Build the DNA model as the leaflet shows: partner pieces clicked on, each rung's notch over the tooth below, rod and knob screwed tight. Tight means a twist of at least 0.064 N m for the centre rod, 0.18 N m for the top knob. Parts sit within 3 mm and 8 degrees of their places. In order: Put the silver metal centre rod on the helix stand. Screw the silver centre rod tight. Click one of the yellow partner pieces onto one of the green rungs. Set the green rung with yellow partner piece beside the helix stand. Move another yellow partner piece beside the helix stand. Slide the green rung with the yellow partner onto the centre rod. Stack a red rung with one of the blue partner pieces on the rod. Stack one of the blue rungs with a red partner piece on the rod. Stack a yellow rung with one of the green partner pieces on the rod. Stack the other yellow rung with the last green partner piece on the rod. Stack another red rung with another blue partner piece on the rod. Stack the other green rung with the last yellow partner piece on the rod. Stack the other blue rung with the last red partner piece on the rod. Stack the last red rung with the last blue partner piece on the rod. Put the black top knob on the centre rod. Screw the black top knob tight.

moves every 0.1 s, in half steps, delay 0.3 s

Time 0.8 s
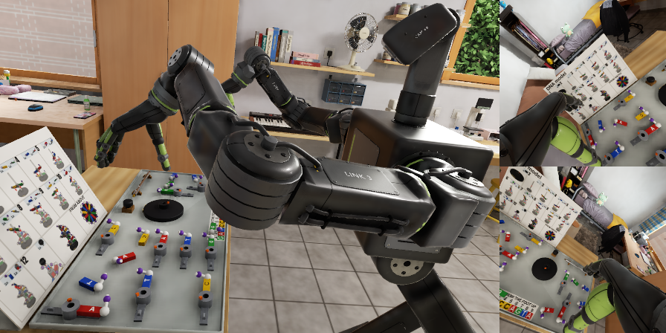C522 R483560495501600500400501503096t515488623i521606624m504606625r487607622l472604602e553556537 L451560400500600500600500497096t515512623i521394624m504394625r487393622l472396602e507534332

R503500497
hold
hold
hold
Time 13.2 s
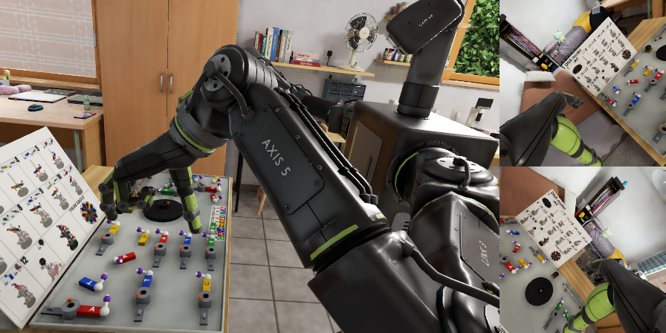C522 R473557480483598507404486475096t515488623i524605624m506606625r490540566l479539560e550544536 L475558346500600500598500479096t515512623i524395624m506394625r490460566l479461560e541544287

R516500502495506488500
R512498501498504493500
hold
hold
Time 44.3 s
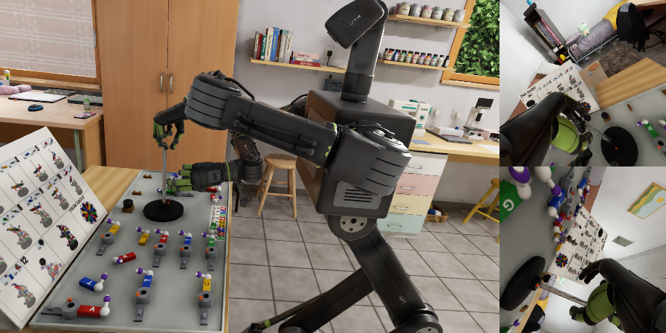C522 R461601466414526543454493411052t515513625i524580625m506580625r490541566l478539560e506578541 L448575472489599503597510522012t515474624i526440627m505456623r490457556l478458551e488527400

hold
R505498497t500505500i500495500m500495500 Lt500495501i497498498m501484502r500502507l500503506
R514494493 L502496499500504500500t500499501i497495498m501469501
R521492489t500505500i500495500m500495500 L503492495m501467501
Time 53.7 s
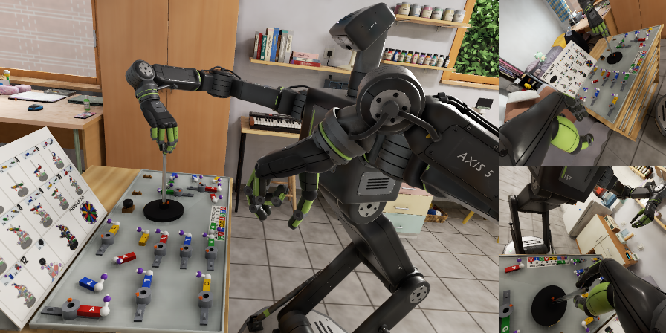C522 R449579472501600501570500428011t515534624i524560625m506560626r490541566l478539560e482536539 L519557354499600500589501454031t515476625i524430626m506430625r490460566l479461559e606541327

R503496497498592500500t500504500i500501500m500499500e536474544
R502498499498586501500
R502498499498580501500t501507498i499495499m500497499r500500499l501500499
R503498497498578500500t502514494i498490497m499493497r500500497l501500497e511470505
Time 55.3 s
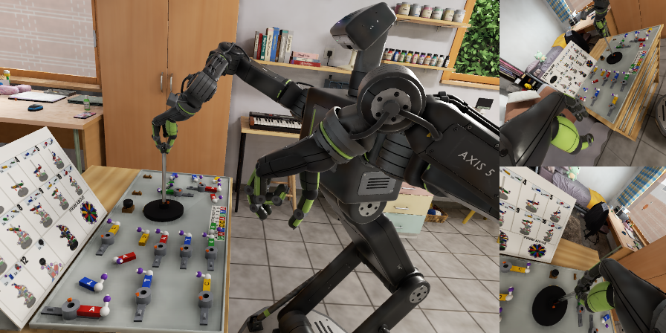C522 R449580471500600500414500550000t514541624i523548623m506560625r491540558l479539553e485514533 L520557355499600500589501454031t515476625i524430626m506430625r490460566l479461559e606540327

R499498506500608498500e499494428
R501498504500574498500e499500452
R503498505500530500500i500499500r500502499l500501499
hold
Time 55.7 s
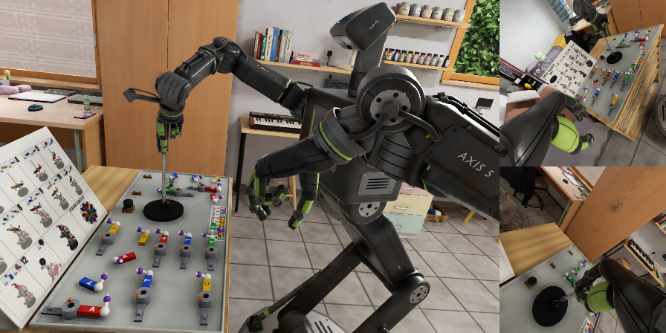C522 R448580471500600500480500598000t514541624i523548623m506560625r490541557l478540552e483511513 L520557354499600500589501454031t515476625i524430626m506430625r490460566l479461559e606541327

hold
R503498503499496498500t502516493m500490495
R503498503499486498500t501507498m500496498
R503498503499450498500t500499500i500501500m500501500
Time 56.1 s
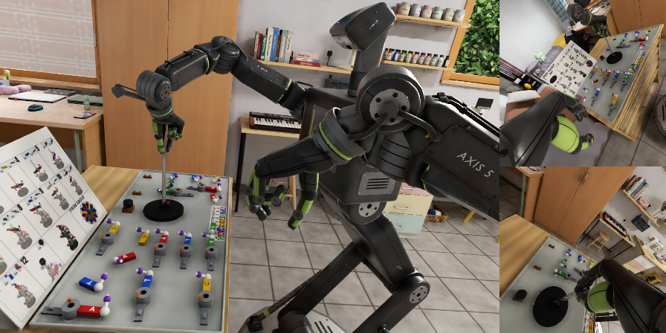C522 R447580471500600501513499599000t514541624i523549624m506560625r490543556l478542551e483511507 L520557355499600500589501454031t515476625i524430626m506430625r490460566l479461559e606540327

R503498503499410498500t500497500i500503500m500503500e513474538
R505498503500394498500t500496500i501505500m500505500
R508498502500390500500t501490499i501514501m500509500r500500503l500499501
R506498499500390500500t500490499i501513501m500504500r500498506l501498505e519490581
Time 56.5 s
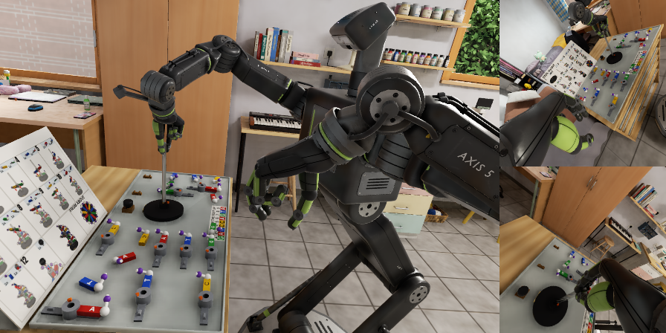C522 R448580471500600500495500600000t514540624i523549624m506561625r490543556l478542550e483510510 L519557354499600500589501454031t515476625i524430626m506430625r490460566l479461559e606540327

R506500501500390498500t500491500i500510501m500499500r500496505l500498504
R506498501500392498500t500497501i500505501r500498505l501499506e525512599
R506498501498392500500t500500501r500501503
R505498503498396500500r500501503l501500504e531534598
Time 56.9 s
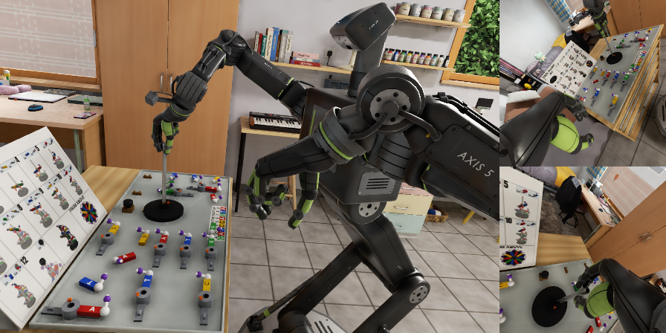C522 R448580471500600500424500565019t515530624i524561624m506569625r490543559l478541552e487505525 L520557355499600500589501454031t515476625i524430626m506430625r490460566l479461559e606541327

R505498505500400500500t500501500r500500502l500500502
R503498505500408502500
R502500507498418500500r500499501e522532551 L501498502
R501498506498424500500
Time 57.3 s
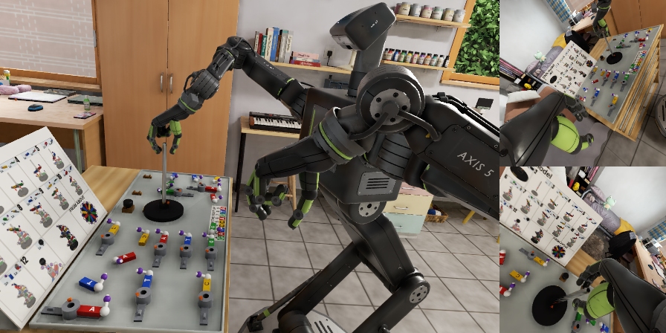C522 R449580471501600500401501489023t515527625i524565625m506565625r490541564l479540558e493510546 L520557355499600500589501454031t515476625i524430626m506430625r490460566l479461559e606541327

R499496504498428500500r500500501e500550525
R499498504498428500500e491564518
R499500506498426500500e484568506
R499498506500420500500e476564490
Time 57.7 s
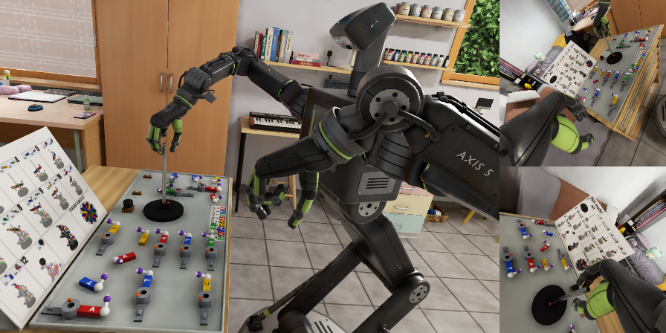C522 R450580472500600501428501431023t515527624i524565625m506565625r490540566l478539559e498517558 L520557355499600500589501454031t515476625i524430626m506430625r490460566l479461559e606541327

R501500506500414500500e466558471
R501500504500406500500
R499500504500398500500
R498498501500392500500
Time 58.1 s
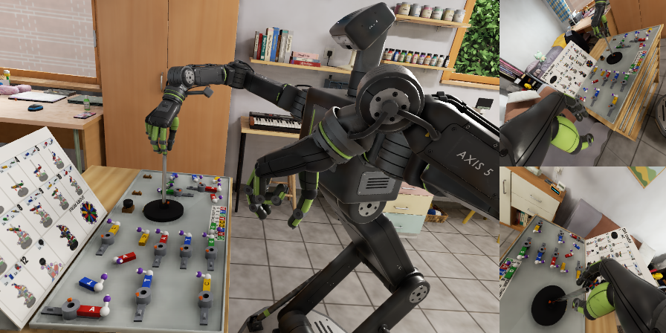C522 R449579472501600500477500403023t515527624i524565625m506565625r490540566l479539559e494531559 L519557355499600500589501454031t515476625i524430626m506430625r490460566l479461559e606541327

R498498500500390500500e452500402
R500498500502414500500e467486418
R500496500501460502500
hold
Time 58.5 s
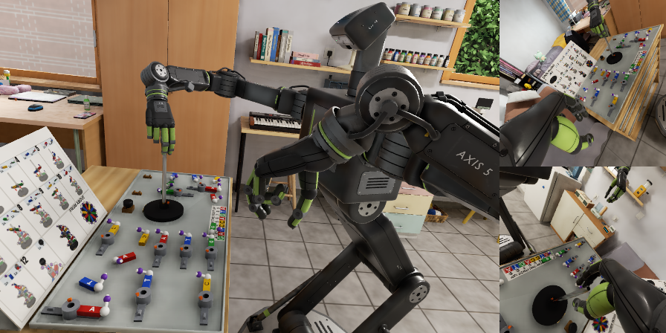C522 R449580473501600499550499414023t515527624i524565625m506565625r490540566l479539559e485538545 L519557355499600500589501454031t515476625i524430626m506430625r490460566l479461559e606540327

R502498507502500500500
hold
R500498502
R500498500t500505500i500495500m500496500
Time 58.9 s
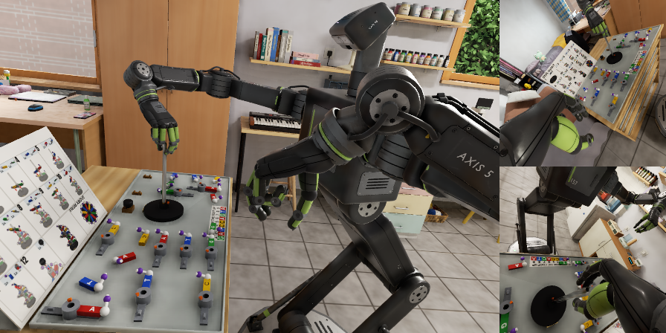C522 R448579472501600499579499439023t515527624i524565625m506565625r490540566l479539559e480536535 L520557355499600500589501454031t515476625i524430626m506430625r490460566l479461559e606541327

hold
Rt500505500i500495500m500496500
Rt500505500i500495500m500496500
Rt500505500i500495500m500496500
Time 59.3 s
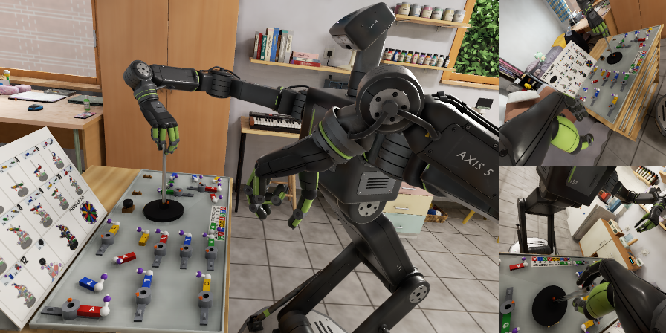C522 R448579473501600500579499439021t515528624i524565625m506564625r490540566l479539559e480536535 L519557355499600500589501454031t515476625i524430626m506430625r490460566l479461559e606541327

Rt500505500i500495500m500501500
Rt500505500i500494500
Rt500505500i500494500
R501498502500524500500t500504498i499498499m500498499
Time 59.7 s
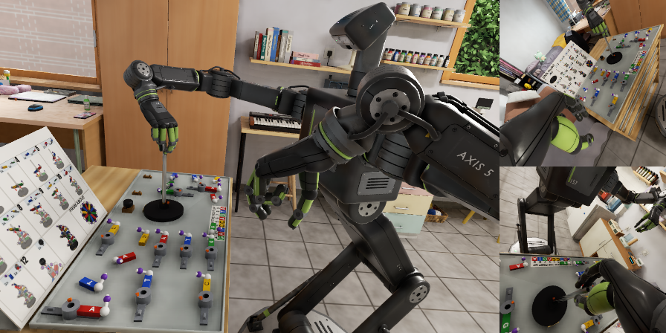C522 R449579473501600500579499439009t515535625i524558626m506560625r490540566l479539559e480536535 L520557355499600500589501454031t515476625i524430626m506430625r490460566l479461559e606541327

R504498501500568502500t501510496i498497498m500494498r500500498l500500498
R506500501500600502500t501514494i498495497m500492497r500500497e545494594
R506498501498610500500l501500497
R504496499498604500500t502514494m500492497r500500497
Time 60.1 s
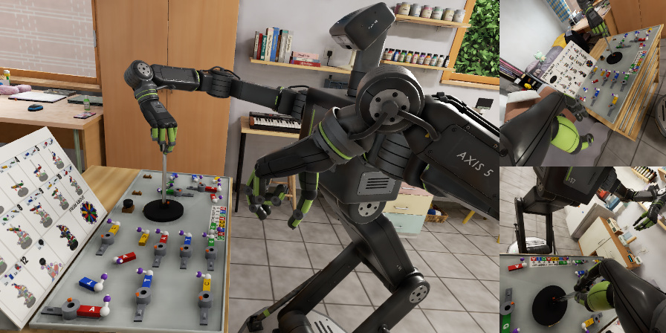C522 R448579473501600500575500433003t515539625i524552626m506562625r490540566l479539559e481536537 L519557355499600500589501454031t515476625i524430626m506430625r490460566l479461559e606541327

R503496497498592500500t502515494i498494498m499491497r500500497l501501498e540478553
R503496497498586501500t502518493i498494497m499489496r500500497l500500498
R503496497498582501500r500500497l500500498e527468525
R500498498498580500500l500500498
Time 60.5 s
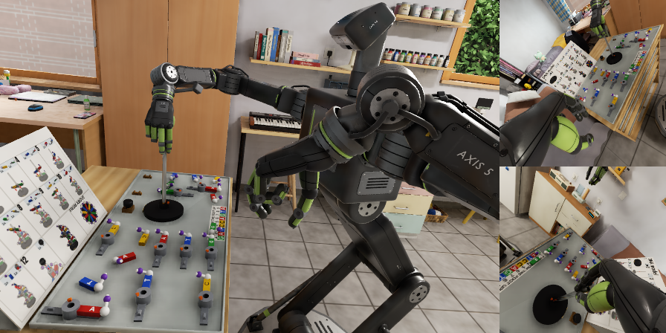C522 R449580473501600501506501400000t515541623i523551624m506561625r490540563l479540556e491535555 L520557355499600500589501454031t515476625i524430626m506430625r490460566l479461559e606541327

R500498498500580500500i499496498r500501497l500501498
R499498498500580500500
R499498498500582500500e486468472
R497498497500588500500i499497499m500489495r499501499l500501498
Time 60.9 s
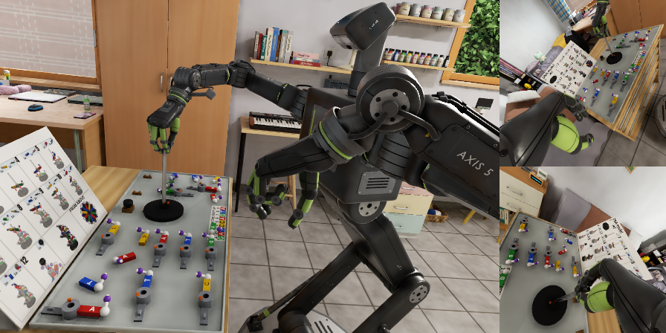C522 R450580472501600500446500416000t515541624i522549623m506560625r490540559l479540554e496528561 L520557355499600500589501454031t515476625i524430626m506430625r490460566l479461559e606540327

R497498497500596500500e467462434
R496498499500604500500
R494498501502610499500r500501499e459466401
R494498501502612499500
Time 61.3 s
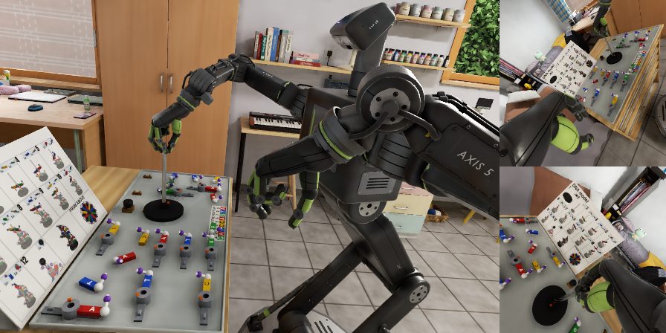C522 R450580471501600500407501463000t515541624i522549623m506560625r490541557l478541552e494522555 L520557355499600500589501454031t515476625i524430626m506430625r490460566l479461559e606541327

R495498503502612499500e468486397
R495498503502612499500e477490402
R497500503502610499500e489482404
R499500506500610498500e497476411
